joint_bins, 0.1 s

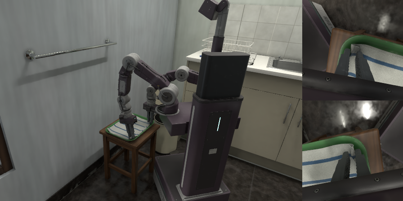R joints -56 69 65 0 46 -79, 332 214 493, 0 0 -100, -71 -71 0, 15. L joints 59 48 128 -11 18 -93, 162 388 494, -17 -17 -97, 69 68 -25, 15. Torso joints 365. Camera -995 601 1296, 87 -25 -41, -25 -97 5

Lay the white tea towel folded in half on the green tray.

128 127 128 128 129 128 34 128 126 128 129 130 127 34 128
